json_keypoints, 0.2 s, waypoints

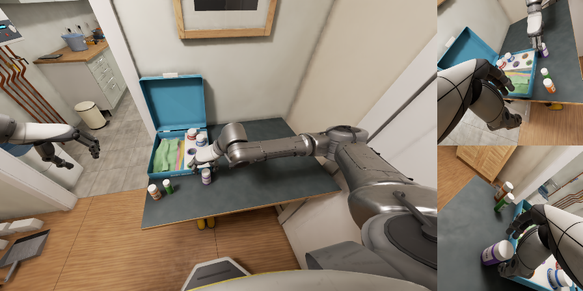R 501 -33 99, 10 -2 -99, 19 98 0, 59, tips 12 13 134, 25 89 135, 7 89 135, -11 43 71. L 490 337 284, 0 0 -100, -55 83 0, 48, tips 13 -19 134, 25 -83 135, 7 -83 135, -11 -83 131. Base. Head -12 46. Camera 134 -15 633, 68 -14 -72, -20 -98 0
{"right": {"points": [488.3, -30.9, 218.7, 493.1, -72.3, 99.4, 508.1, 5.8, 99.4], "thumb": [12.4, 12.9, 133.7], "index": [25.5, 88.7, 135.4], "middle": [6.6, 88.5, 135.5], "ring": [-10.7, 43.1, 71.2]}, "left": {"points": [490.1, 337.2, 404.3, 471.1, 365.6, 284.4, 508.7, 308.9, 284.3], "thumb": [13.3, -18.6, 134.3], "index": [24.6, -82.9, 135.2], "middle": [6.5, -82.7, 135.0], "ring": [-11.4, -83.0, 131.3]}, "base": [0.0, 0.0, 0.000], "head": [-0.202, 0.799]}

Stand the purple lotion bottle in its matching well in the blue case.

{"right": {"points": [487.0, -30.7, 205.9, 492.1, -72.2, 86.6, 507.0, 6.4, 86.6], "thumb": [12.3, 13.1, 133.7], "index": [26.0, 89.3, 135.9], "middle": [6.5, 88.7, 135.5], "ring": [-10.7, 43.1, 71.3]}, "left": {"points": [490.1, 337.3, 404.3, 471.1, 365.7, 284.3, 508.7, 308.9, 284.2], "thumb": [13.2, -18.6, 134.3], "middle": [6.5, -82.5, 135.0], "ring": [-11.4, -83.0, 131.2]}, "base": [-0.1, 0.0, 0.000]}
